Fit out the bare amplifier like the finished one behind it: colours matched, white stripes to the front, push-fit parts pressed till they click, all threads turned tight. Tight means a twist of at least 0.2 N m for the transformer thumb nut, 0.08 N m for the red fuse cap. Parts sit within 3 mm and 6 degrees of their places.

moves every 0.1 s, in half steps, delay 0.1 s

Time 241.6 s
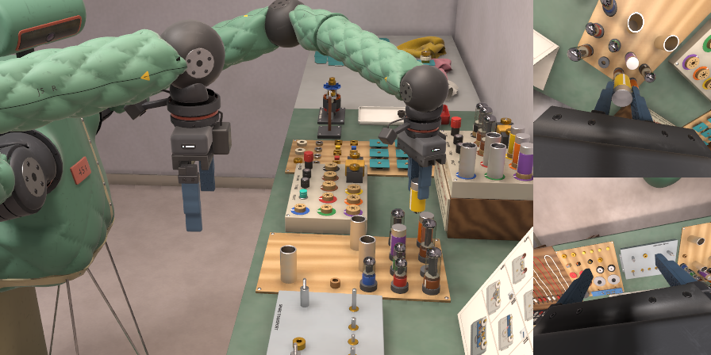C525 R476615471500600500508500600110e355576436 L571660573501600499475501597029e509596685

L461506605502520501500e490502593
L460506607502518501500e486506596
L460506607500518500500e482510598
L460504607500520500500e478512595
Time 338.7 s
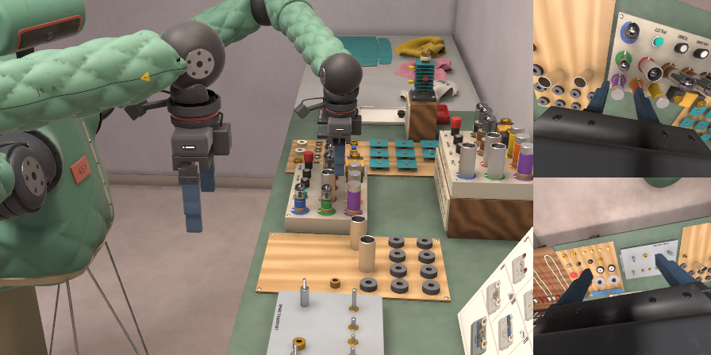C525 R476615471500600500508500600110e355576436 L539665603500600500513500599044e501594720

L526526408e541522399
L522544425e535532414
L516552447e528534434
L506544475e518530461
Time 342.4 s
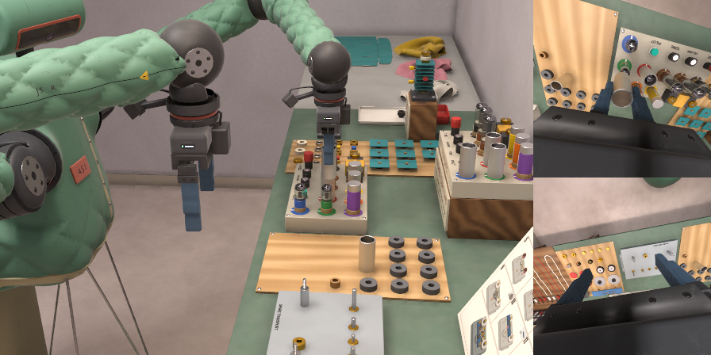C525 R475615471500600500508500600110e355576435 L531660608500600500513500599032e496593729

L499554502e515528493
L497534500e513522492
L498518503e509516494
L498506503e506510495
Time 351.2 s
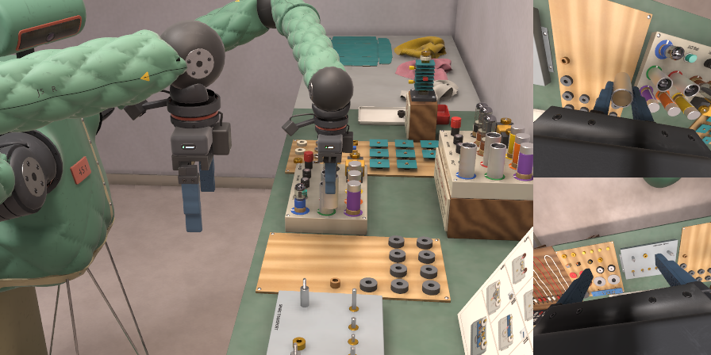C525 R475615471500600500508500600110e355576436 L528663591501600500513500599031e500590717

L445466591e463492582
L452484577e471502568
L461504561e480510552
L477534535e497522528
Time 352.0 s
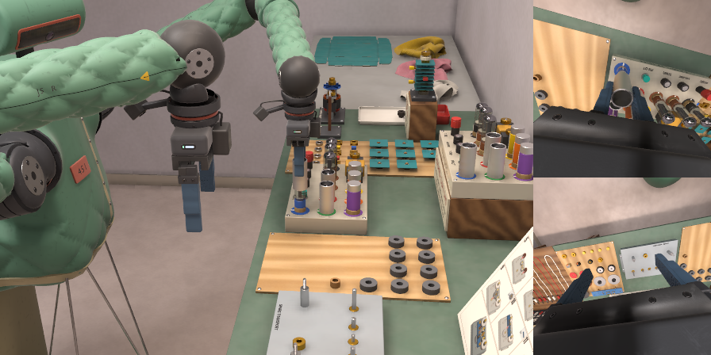C525 R476615471500600500508500600110e355576435 L516668611500600500513500599031e494594733

L498510503
hold
L497500500
hold
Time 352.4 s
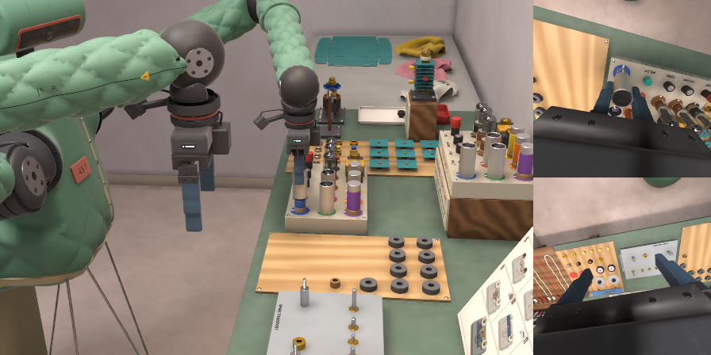C525 R475615471500600500508500600110e355576435 L516671611500600500513500599031e495595734

hold
L499500502
L498502503
L498502503
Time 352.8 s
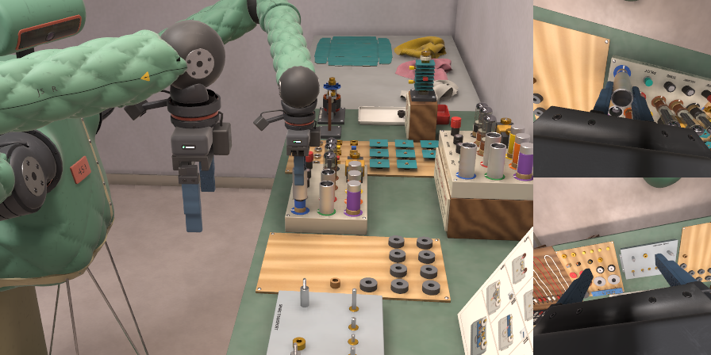C525 R476615471500600500508500600110e355576436 L516671611500600500513500599031e495595733

L499502502
L499506502
L499508502
L498510503
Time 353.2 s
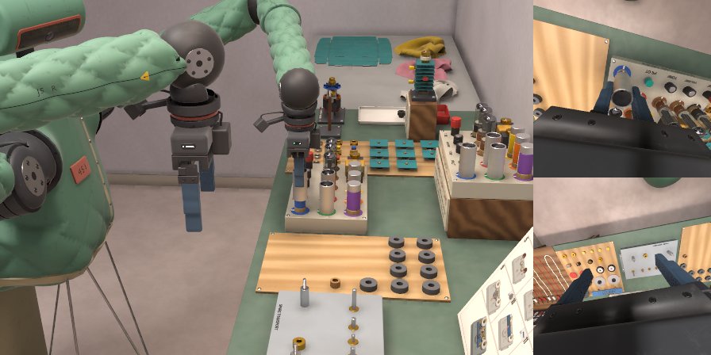C525 R475615471500600500508500600110e355576435 L516673611500600500513500599031e495596733

L498508503
hold
L499498502
hold
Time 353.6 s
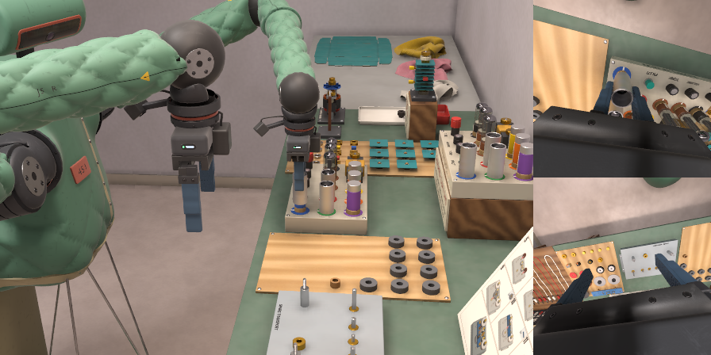C525 R475615471500600500508500600110e355576435 L516675611500600500513500599031e496597733

hold
L499510502
L498520503
L498526503
L499524502
L499524502e510512490
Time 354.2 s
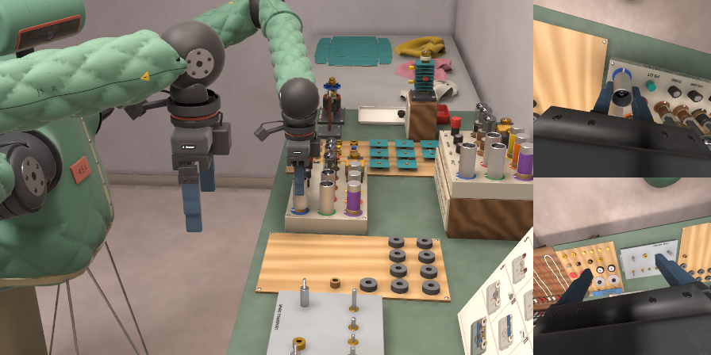C525 R476615471500600500508500600110e355576436 L516679611500600500513500599031e497599733

L498522503e507510493
L498524503e509514491
L498528503e510518490
L498530503e510518493
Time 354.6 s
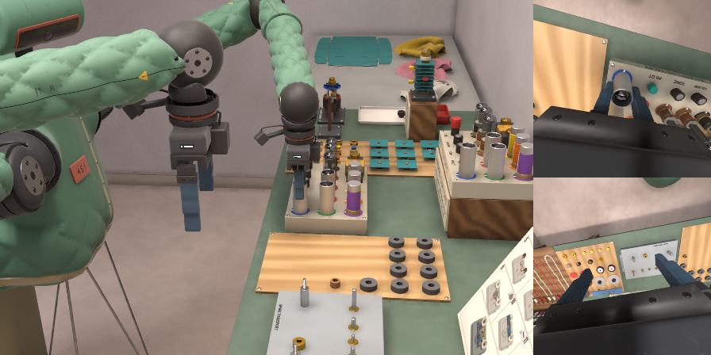C525 R475615471500600500508500600110e355576436 L516680611500600500513500599031e497599733

Le510518493
hold
hold
L498516503
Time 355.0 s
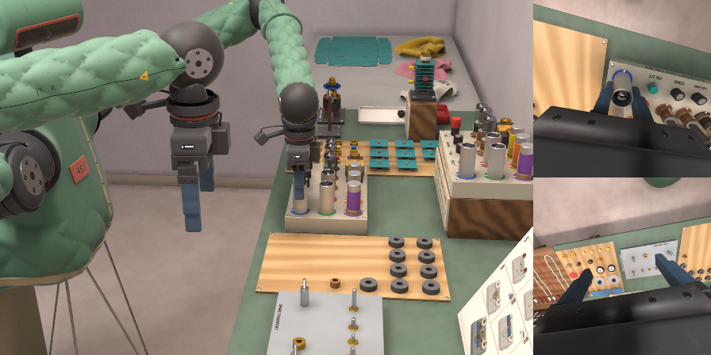C525 R475615471500600500508500600110e356576436 L516680611501600500513500599031e497599733

L498504503
L498498503
L498494503
L498492503
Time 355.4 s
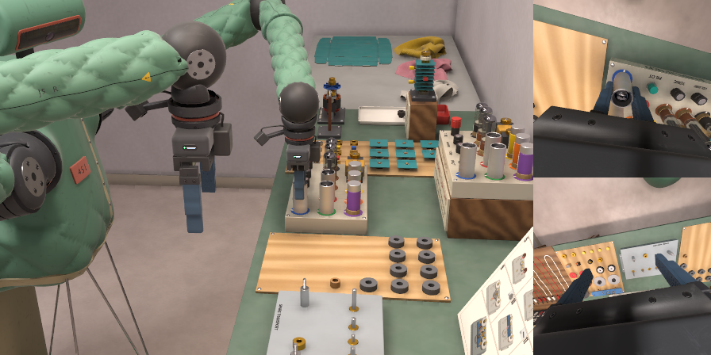C525 R476615471500600500508500600110e355576436 L516680611501600500513500599031e497599733

hold
hold
hold
L498492503502500501512
hold
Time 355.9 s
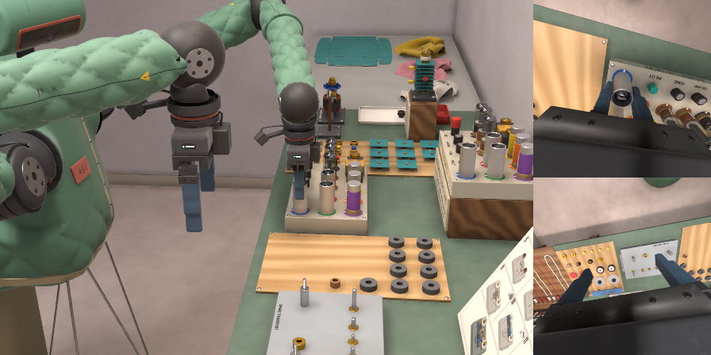C525 R476615471500600500508500600110e355576436 L516680611500600500513500599031e497599733

hold
hold
L499484502
L499452502e494480498
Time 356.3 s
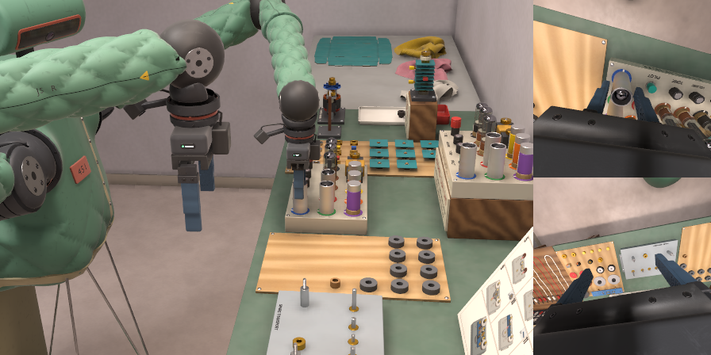C525 R476615471500600500508500600110e355576435 L516678611500600501513499599043e496599733

L499420502e487466501
L497398505e482458502
L493388513e477458508
L490386525e472460519
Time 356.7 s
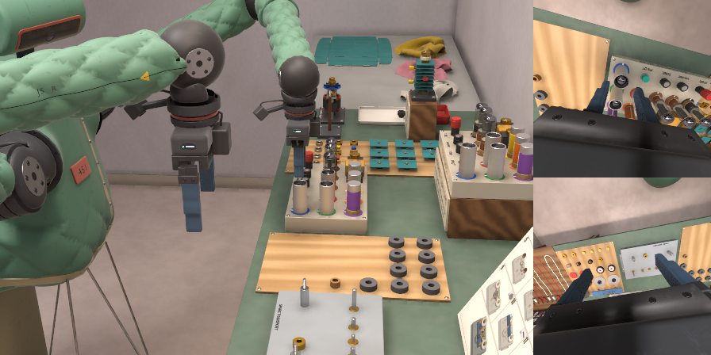C525 R475615471500600500508500600110e355577436 L516660612500600500513500599043e492590735

L484402543e466470537
L477424563e460482552
L477452567e464496553
L482476553e475504541
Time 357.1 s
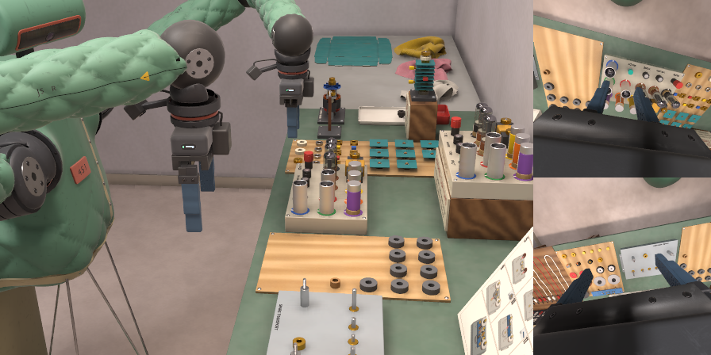C525 R475615471500600500508500600110e355576436 L512644622500600500513500599043e483585745

L488490533e488506523
L492498514e498504506
hold
hold
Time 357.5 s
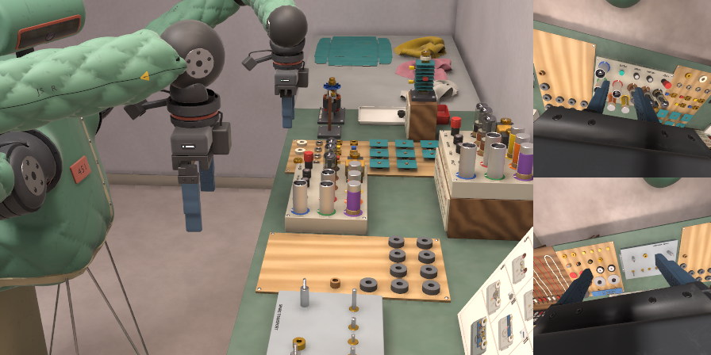C525 R476615471500600500508500600110e355577435 L510643626500600500513500599043e481585749

hold
hold
hold
hold
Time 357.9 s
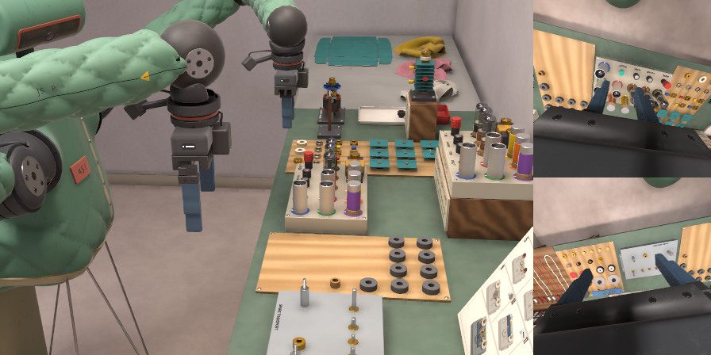C525 R475615471500600500508500600110e355576435 L510643627500600500513500599043e480585749

hold
L498498503
hold
hold
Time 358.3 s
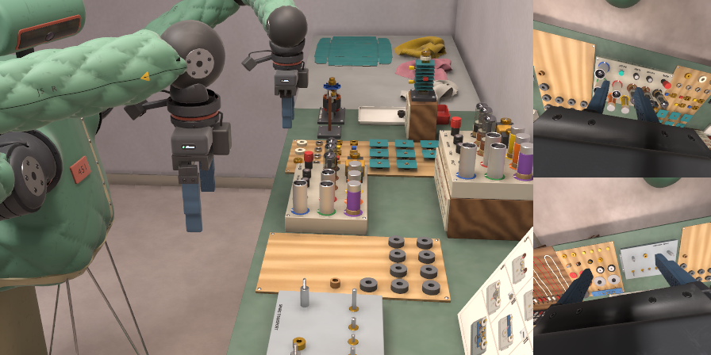C525 R476615471500600500508500600110e355576435 L510643627500600501513499599043e480585749

hold
hold
hold
hold
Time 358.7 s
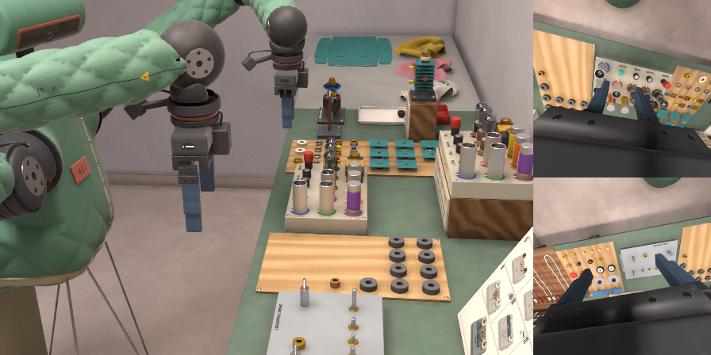C525 R475615471500600500508500600110e355576435 L510643627500600501513499599043e480585749

done
